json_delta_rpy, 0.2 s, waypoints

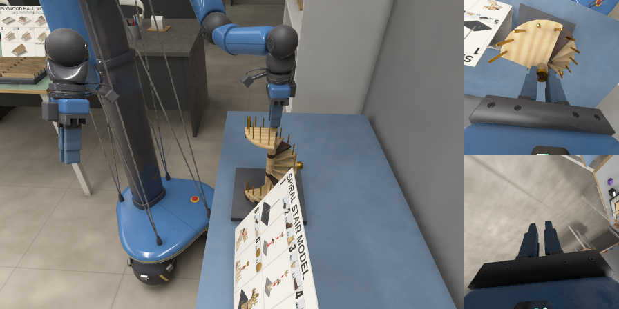R 396 -441 1119, 25 -43 -87, 96 -1 28, 16. L 602 40 1048, -2 -1 -100, -66 75 1, 20. Base. Camera 994 -616 1544, -50 59 -64, 77 63 -2

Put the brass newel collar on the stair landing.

{"right": {"position": {"x": -0.1, "y": 0.0, "z": 0.0}}, "left": {"position": {"x": 0.0, "y": 0.6, "z": -7.5}, "rotation": {"roll": -0.5, "pitch": 0.4, "yaw": 0.0}, "grip": 0.00}}
